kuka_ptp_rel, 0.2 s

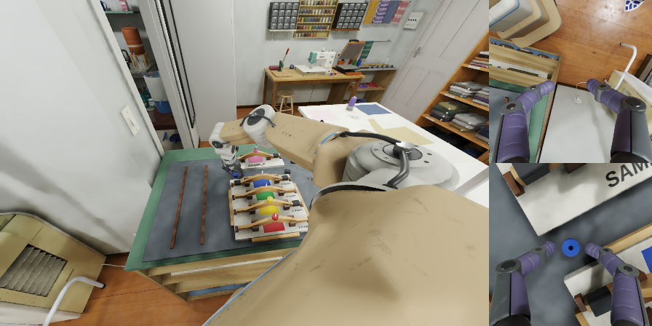R joints 79 26 -122 43 -57 1 -84, 494 -464 30, 10 -29 -95, -94 -33 0, 38, tips 0 -28 146, 0 27 147. L joints 110 34 -109 109 -77 13 51, 375 249 228, -1 0 -100, 39 92 0, 41, tips 0 29 146, 0 -29 146. Torso joints 636. Base. Head -48 43. Camera 73 -62 651, 48 -55 -68, -75 -67 0

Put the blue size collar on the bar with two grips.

R: PTP_REL {A1 0.01, A2 0.16, A3 0.02, A4 0.25, A5 0.03, A6 -0.12, A7 0.06}
R: GRIP(38.8)
